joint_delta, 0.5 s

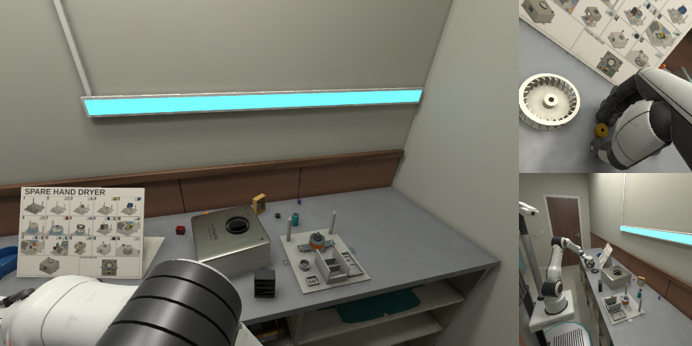R joints -64 28 90 -66 74 82, 456 506 23, 4 -2 -100, 96 -28 5, 33, tips 21 39 176, 33 94 178, 9 94 178, -14 57 94, -30 56 85. Torso joints 413. Base. Camera 29 137 649, 86 -21 -47, -24 -97 0

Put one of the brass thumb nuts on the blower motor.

R499500501498501501487t500507500i500493500m500493500r500500500l501500500 B500500500
